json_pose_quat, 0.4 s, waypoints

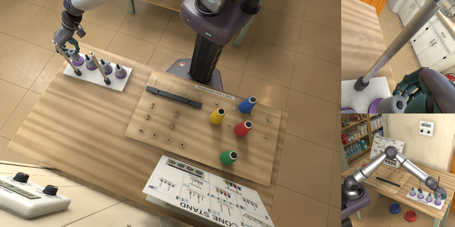R 616 -361 90, 0 -1 -100, 94 -35 0, 31, tips 15 22 124, 21 68 125, 3 68 125, -12 61 122, -28 63 109. Base. Camera 764 361 871, -27 -20 -94, -65 76 2
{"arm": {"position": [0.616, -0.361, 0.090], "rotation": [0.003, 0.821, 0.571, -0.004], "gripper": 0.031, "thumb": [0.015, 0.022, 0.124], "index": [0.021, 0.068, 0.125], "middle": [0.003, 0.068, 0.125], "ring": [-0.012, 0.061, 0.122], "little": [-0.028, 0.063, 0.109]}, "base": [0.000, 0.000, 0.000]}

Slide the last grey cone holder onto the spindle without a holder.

{"arm": {"position": [0.616, -0.361, 0.067], "gripper": 0.016, "thumb": [0.016, 0.037, 0.121], "index": [0.020, 0.060, 0.123], "middle": [0.004, 0.060, 0.123]}}
